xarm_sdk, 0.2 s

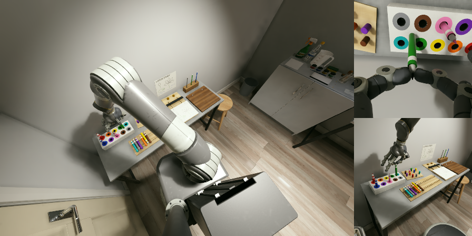R 608 360 928, 25 10 -96, -29 96 3, 3, tips 0 -15 159, 30 94 176, 0 11 161, -30 95 176. Base. Camera 4 129 1704, 48 -21 -85, -40 -92 0
arm.set_servo_cartesian([607.7, 360.3, 928.3, 178.2, 15.3, -163.9])
arm.set_gripper_position(15)
arm.move_thumb(0.0, -14.6, 158.7)
arm.move_index(30.3, 94.4, 176.0)
arm.move_middle(0.0, 11.5, 161.2)
arm.move_ring(-30.3, 94.8, 175.9)
base.move(0.0, 0.0, 0.0)

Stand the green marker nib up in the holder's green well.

arm.set_servo_cartesian([623.1, 384.4, 928.3, 178.6, 19.3, -163.7])
arm.set_gripper_position(0)
arm.move_thumb(0.0, -4.2, 152.1)
arm.move_index(30.3, 94.9, 176.1)
arm.move_middle(0.0, -6.0, 150.8)
arm.move_ring(-30.3, 95.8, 175.6)
base.move(-0.1, 0.0, 0.0)
